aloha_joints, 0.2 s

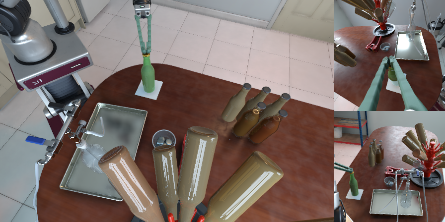R joints -59 37 20 112 -68 79 -28, 352 361 244, 73 -39 -56, -48 -88 -1, 0. Torso joints 184. Camera 856 88 732, -40 31 -86, 57 82 3
[-1.038, 0.654, 0.358, 1.947, -1.187, 1.376, -0.493, 0.00, 0.184]

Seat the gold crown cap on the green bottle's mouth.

[-1.030, 0.688, 0.351, 1.950, -1.194, 1.342, -0.481, 0.00, 0.183]
